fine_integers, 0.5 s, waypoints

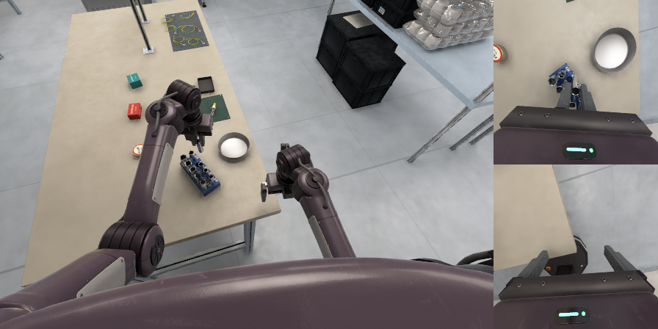R 413 -162 59, 0 0 -100, 0 -100 0, 110. L 600 88 143, 10 1 -100, -17 -98 -2, 17. Camera 124 -9 746, 52 -7 -85, -13 -99 0
41287,-16220,5862,-31412,16,37,11000,59955,8769,14332,-31111,2728,-1542,1738

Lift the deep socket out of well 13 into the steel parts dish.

41288,-16227,5863,-31415,16,16,11000,64473,125,13244,-29865,-1283,-7704,1349
